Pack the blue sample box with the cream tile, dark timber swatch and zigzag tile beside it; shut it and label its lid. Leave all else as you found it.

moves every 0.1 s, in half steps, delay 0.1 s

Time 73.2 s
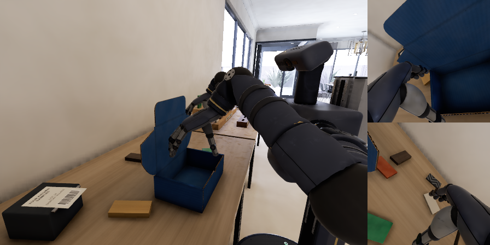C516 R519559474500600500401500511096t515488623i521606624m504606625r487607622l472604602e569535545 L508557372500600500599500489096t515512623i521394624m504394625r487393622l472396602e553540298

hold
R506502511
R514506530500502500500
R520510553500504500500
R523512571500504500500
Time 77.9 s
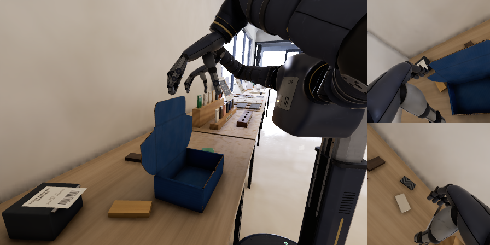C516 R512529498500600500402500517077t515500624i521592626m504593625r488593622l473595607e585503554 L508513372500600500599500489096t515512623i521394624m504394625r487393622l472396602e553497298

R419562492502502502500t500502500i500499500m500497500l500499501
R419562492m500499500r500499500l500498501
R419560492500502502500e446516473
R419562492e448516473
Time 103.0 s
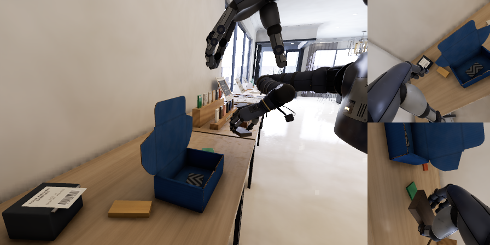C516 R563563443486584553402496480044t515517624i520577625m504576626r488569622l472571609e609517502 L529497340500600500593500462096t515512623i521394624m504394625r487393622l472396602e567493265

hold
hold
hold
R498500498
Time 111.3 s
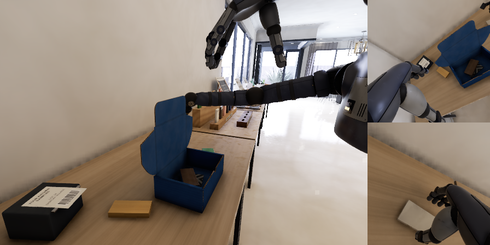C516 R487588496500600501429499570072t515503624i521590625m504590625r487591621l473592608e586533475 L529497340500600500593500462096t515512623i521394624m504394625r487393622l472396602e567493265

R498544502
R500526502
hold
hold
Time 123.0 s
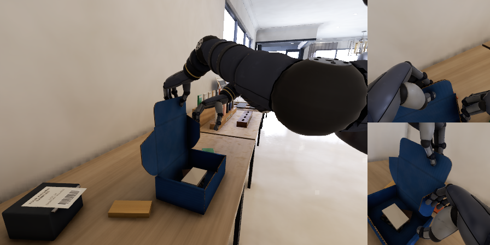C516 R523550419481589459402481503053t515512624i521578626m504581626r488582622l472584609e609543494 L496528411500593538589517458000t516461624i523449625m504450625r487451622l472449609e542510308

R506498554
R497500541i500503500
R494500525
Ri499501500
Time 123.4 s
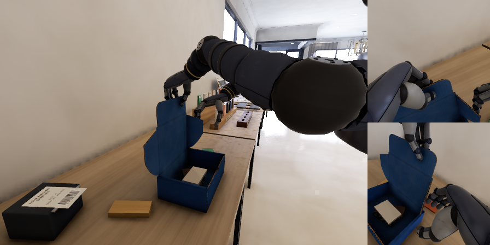C516 R524550429481589459402481503054t515512624i522581626m504581626r488582622l472584609e615541498 L496528411500593538589517459000t516461624i523449625m504450625r487451622l472450609e541510308

hold
hold
hold
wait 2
Lt503467483i497517492m501510494r502506497l500501499
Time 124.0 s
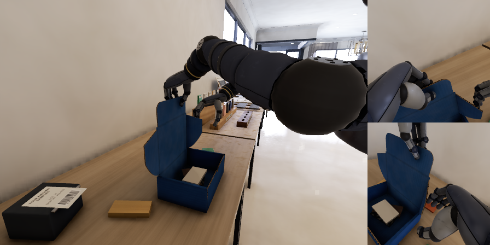C516 R523551430481589459402481503054t515512624i521582626m504581626r488582622l472584609e615541498 L496528411500593538589517459000t516461624i523449625m504450625r487451622l472450609e541510308

hold
hold
R492486501506508499500t500508500i500492500m500491500r500492500l500491500 L500498498t502482493i500509496m502506497r500503499l501501500
R484474501511514496500t500512500i500488500m500488500r500488500l500488500 Lt501500500i502501500m501500500r499500500l501500500
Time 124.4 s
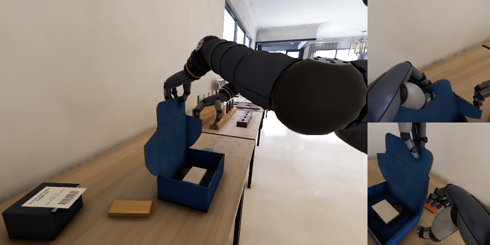C516 R523550430481590460402481505052t515513624i521581626m504580626r488581622l472582609e613541498 L496528411500593538589517459000t515461624i519448625m502450625r488451622l471450609e541510308

R476462500519518494500t500507500i500492500m500493500r500492500l500494500 L499498496t501502500i502499500m501499500r500498500l501499500
R470456501523522494500t500509499i500496499m500498499r500494500l500496500 L497498492t501502500i501497500m500497500r500497500l500498500
R468452502525526493500t500501500i500497500m500498500 L489502472t500503500i501496500m500496500r500496500l500495500
R465452500525526493500t500506499i500495499m500496499e434446463 L480504445500498500500t500507500i501490500m500488500r500492500l500489501
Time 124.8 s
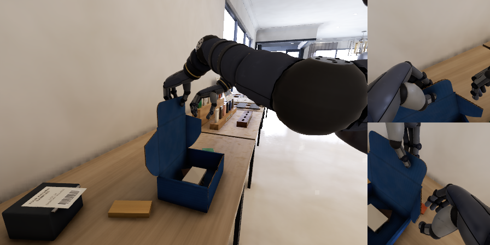C516 R517541432480595478403484518032t515524624i521571625m504572625r488571622l472573609e601533492 L495528409499593538590517459003t516465624i521446625m503447625r487448622l472448609e542510306

R465452498526524495500t501518495i500488497m500493498e438442460 L469506418t499515500i500484500m500486500r500484500l500481500
R465452498526524495500t500505499i500497499m500498499 L462504403500498500500t499521500i500479500m501478500r500474500l500475501
R463454488523526494500t500496501i500503501m500501501 L461506397i499481500m501484500l500482501
R459456475521524494500 L461508397500498500500m501485500l500485500
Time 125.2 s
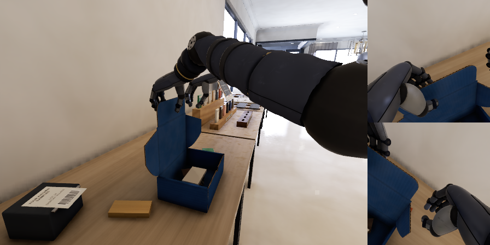C516 R509531432482598499407484533020t515531623i521566624m504568624r488570622l472572609e588521482 L488529390499593538590517460043t515484624i522424625m504426625r487424622l472423610e546512293

R456472445516514497500 L459510398r500494499l501493499e528502440
R457486418508506499500 L462514401500502500500m500496500
R459496406 L468526414502512500500
R459498406e464476413 L477540429506520497500
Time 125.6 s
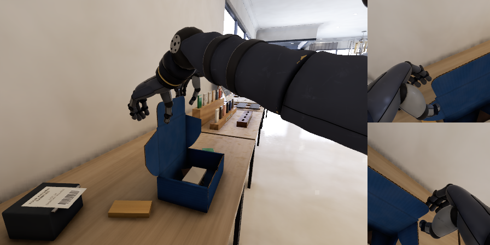C516 R500527417485599507409483538029t515525624i521569625m504569626r488570622l472572609e576514463 L480533369500592539589518458053t515487624i521419625m504419625r487419621l473416609e552514281

R461500407 L485550448506526497500
R461498407e476468413 L490550465506530499500
R461500409e483452416 L493552473506532497500e502520502
R462498415e491440418 L495550472506530497500e496532513
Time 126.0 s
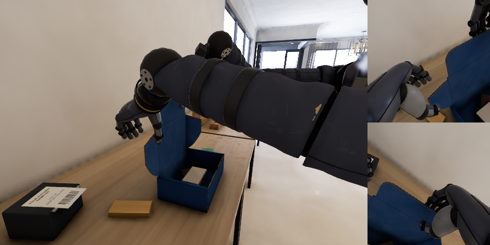C516 R491527397485599507409483538029t515525624i521569625m504569626r488570622l472572609e571506444 L478544360511590542578518441053t515487624i521419625m504419625r487418621l473416609e554519279

R472498434e495450430 L496540476504526499500
R481498453e501466449 L499532484504520499500
R490498477e501482473 L499514494
hold
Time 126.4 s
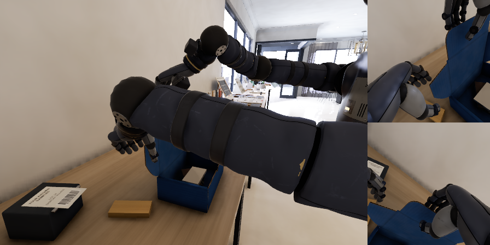C516 R487527386485599507409483538029t515525624i521569625m504569626r488570622l472572609e571499432 L477550356518589542569519431053t515487624i521419625m504419625r487418621l473416609e553524282

hold
hold
hold
hold
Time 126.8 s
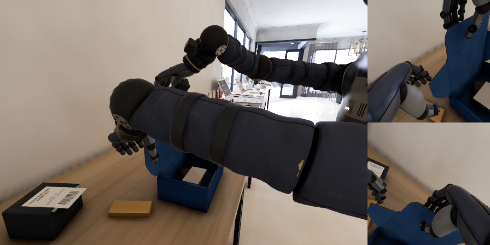C516 R487527386484599507409483538029t515525624i521569625m504569626r488570622l472572609e571499433 L477550356517589542570519431053t515487624i521419625m504419625r487418621l473416609e553524282

Rt500504500i500495500m500494500r500494500l500495500
hold
Rt500504500i500495500m500494500r500494499l500495500
Rt500504500i500495500m500494500r500494499l500494500 L500500500500502500500
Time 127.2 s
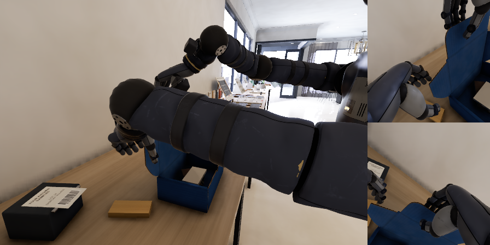C516 R487527386484599507409483538020t515528624i521564625m504563626r488564622l472568609e571499433 L477550356517589542570519431053t515487624i521419625m504419625r487418621l473416609e553524282

Ri500495500m500494500r500494500
Rt500503500i500495500m500494500l500494500
Rt500504500i500495500m500494500r500496500l501494500
Ri500495500m500494500r500495500l501494500 L502498500
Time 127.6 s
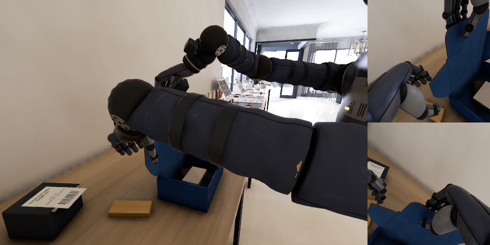C516 R487527386484599507409483538010t516532624i521559626m504556626r488558622l472561609e571499433 L477550356518589542569519430053t515487624i521419625m504419625r487418621l473416609e553524282

Rt499504500i500494500m500494499r500495500l500494500
Rt499504500i500494500r500495500l500495500
Rt500504500i500495499r500496500l500496500
Rt500504499r500494500l500494500
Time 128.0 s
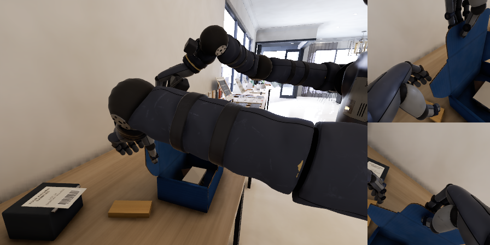C516 R487527386484599507409483538001t515535625i521552626m504552625r488553622l472554610e571499433 L477550356518589542569519430053t515487624i521419625m504419625r487418621l473416609e553524282

Rt502514495i500493497m501496498l500496499
Rt503524490i499489495m501493497r500496498l501498499
Rt504528487i499488494m501493496r501495497l502497499 L509500494500498500500
Rt503528488i499488495m500493497l502498499 L523500484500496500500
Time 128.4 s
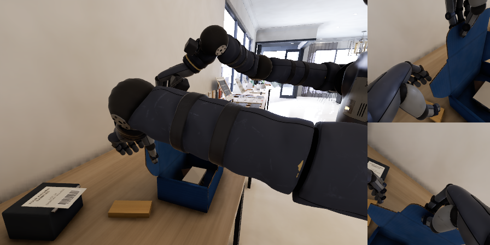C516 R487527386484599507409483537000t515537624i521549624m504550625r487550622l472552609e571499433 L478550356518589542569519430053t515487624i521419625m504419625r487418621l473416609e554524281

L537500479
Rt503527488r501496498l501498499 L547500481
L549500491
Rl500499500 L551500501
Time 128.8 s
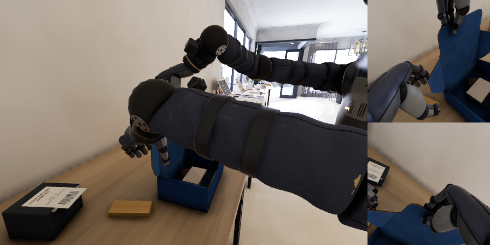C516 R487527386484599507409483537000t515536624i523549625m503549625r488550622l472552609e571499433 L487550352516589542570519432055t515487624i521416625m504419625r487418621l473416609e560524272

L551500513
L549500522i501504500
Rl501497499 L542500531
L535500538
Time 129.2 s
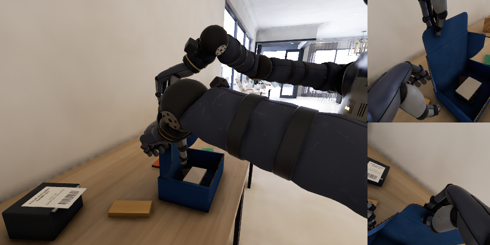C516 R487527386484599507409483537000t515536624i523549625m503550625r488551622l472553610e571499433 L496550356516589542571519432054t515487624i521417625m504419625r487418621l473416609e564524268

L528500542i501504500
L518500542
R502500500501500506500 L506498519i501501501
R507500495504500513500e502488514 L493500481i501499501e505492493
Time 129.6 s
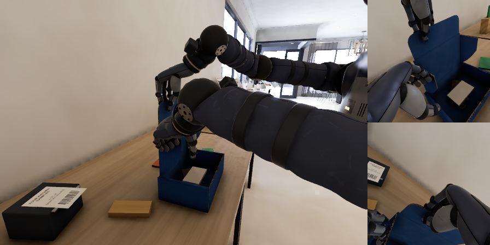C516 R487527386483598507409482537000t515537624i523549625m503550625r488550622l472552610e571499434 L500550363517589542570519432052t515487624i521422625m504419625r487418621l473416609e563524269

R515502491508500521500e501484518 L471500454
R520504488511500526500e502492520 L450498448498500500500i500497500
R520506488514500530500 L431498468491500504500
R521510490514500532500t504528488i497488494l502497499 L416500499481500507500
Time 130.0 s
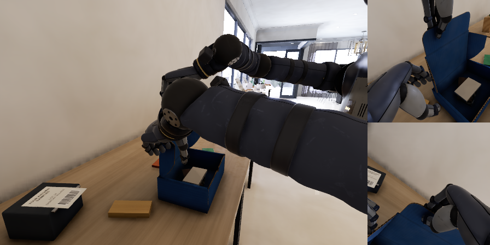C516 R490527384465593514414462534000t515537624i523549625m503549625r488550622l472552610e571497438 L491550354516590540570518431053t515487624i521420626m504419625r487418621l473416609e561523271

R521512492512500532500i496486493e497520509 L419500527479500508500
R519516493512500532500e497528505 L435498544483500507500
R519520493514500532500e496538501 L456500549
R519524491514502532500t502527488i493485492e495548495 L475500543496498503500
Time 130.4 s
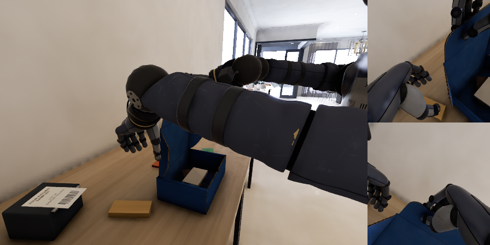C516 R494528383444580522426440529000t517537624i527549625m503549625r488550622l474552610e571501440 L477550361513595529569513429053t515487624i521419626m504419625r487418621l473416609e551522285

R515528491512502532500e497550496 L487502531498498502500
R513532494512500532500e499554494 L493502516e496502509
R509536496514500530500i497485493m501492496e501560492 Le496502503
R506536499512502530500e503560491
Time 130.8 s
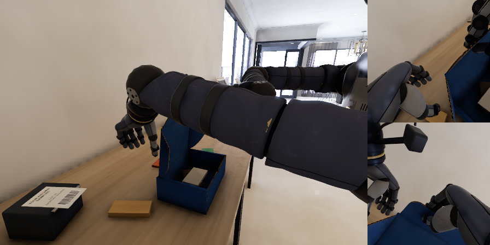C516 R497530381427562529442421522000t516538623i522551625m503550625r488551622l473553610e570511439 L476550365511595529569513429053t515487624i521419626m504419625r487418621l473416609e549521288

R506538499512502530500e504562491
R506536499512502530500i496483491m502491495e504556487
R504532499509502527500e506552491 L498502500
R500524500506500519500e504538491
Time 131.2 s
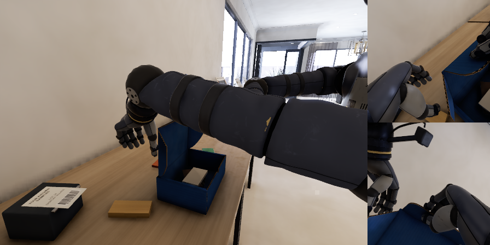C516 R499535380415542533461409515000t516538624i520550625m503550625r488550622l474550609e571522437 L476550365511595529570513429053t515487624i521419626m504419625r487418621l473416609e549521288

R498518502504500511500i499486493l499500500e506528497
Ri501487494e504518499
hold
Rt501526488i493483491m502492496
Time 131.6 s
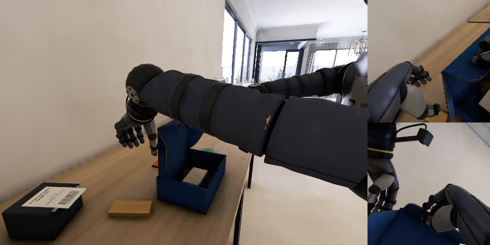C516 R499536381413536534466407513000t517537624i527549624m503549624r488549621l473550609e572525437 L476550366511595529569513429053t515487624i521419626m504419625r487418621l473416609e549521288

hold
hold
Ri497485492m500493496
Ri498486493 L498502500
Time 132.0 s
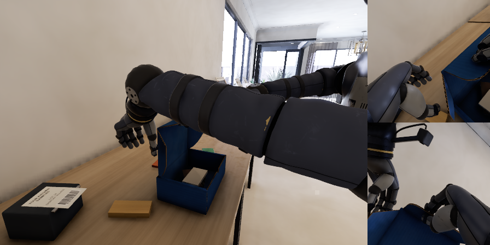C516 R499536381413536534466407513000t516538624i521550625m505550625r488550621l473550609e572525437 L476550365511595529570513429053t515487624i521419626m504419625r487418621l473416609e549521288

R498506502
Ri497484492 L498502500
Ri494482490
L498502500
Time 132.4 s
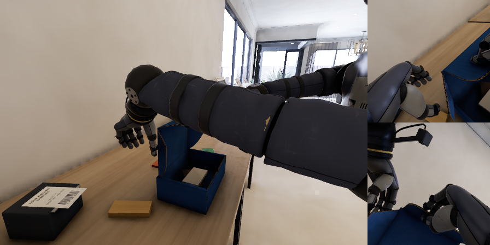C516 R499536380413536534466407513000t516538624i521550625m504550625r488550621l473550609e572525437 L475550365511595529570513429053t515487624i521419626m504419625r487418621l473416609e549521288

R496508503t502520492i499488494m501494497r500497499
R500516502t501507498i501495498m500498499r500499500 L499500504500502500500
R502524502t501499500i502501500m500501500r500501500l500501500e504522497 L499500504500504500500
R500532500t500498500i501502500m500502500r500502500l500502500e508538499 L497502505500506500500
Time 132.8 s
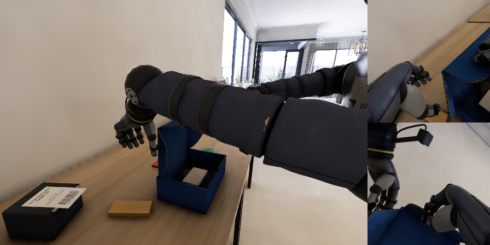C516 R500538380413536534466407513000t516537624i522551625m504551625r488551622l473550609e572527437 L475550366512595529568513428053t515487624i521419626m504419625r487418621l473416609e549521289

R496536503t500497500i500503500m500503500r500504500l500504500e512548498 L497502505500506500500
R494538503t500496500i500503500m500503500r500504500l500505500e514548498
R492536503t500488500i500513500m500512500r500518501l499514500e516548499
R491534506t500478499i499523499m500523498r500523500l499520501e514542498
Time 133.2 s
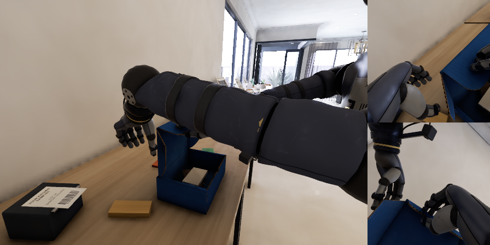C516 R499544380413536534466407513013t516531624i523559626m504560626r487558622l473557609e575536437 L475550366512595528567513427053t515487624i521419626m504419625r487418621l473416609e548521290

R489532506t499476499i499526498m501528497r501522499l499522501e512532498
R491524506t499487500i498525497m501523497r500511499e509524496
R496514503500502500500i497517497m501515498r500507499l501511499e509522496
R507488495503504508500t500502501i498507499m500500501r500503499l501507499e511524492
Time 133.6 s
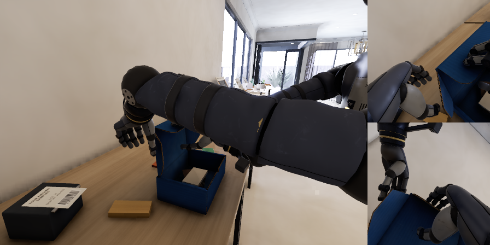C516 R498548381413536534467407513064t515511624i521590623m505590623r488582622l472579610e577541436 L475550366512595528567513427053t515487624i521419626m504419625r487418621l473416609e548521290

R520464486504504511500i500494502m499493502e512528488
R531442482501506506500i501490503m499491502r500499500e508516486
R537432481497506494500i501491502
R536436487493502481500r500498501
